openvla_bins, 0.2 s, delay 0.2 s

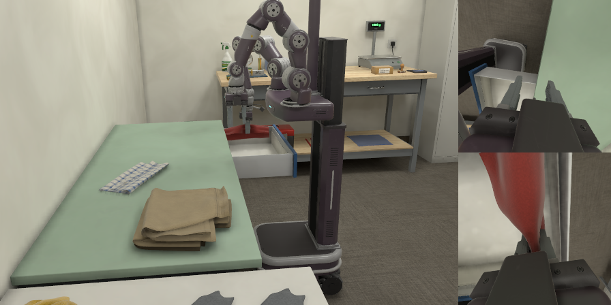R 107 -128 2388, 2 94 33, -10 -32 94, 23. L 34 -138 1765, 3 95 32, -100 5 -5, 51. Base. Camera 759, -2 -95 -32

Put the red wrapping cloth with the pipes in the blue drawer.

128 134 129 128 128 128 37 128 128 128 128 128 128 137 128 128 128
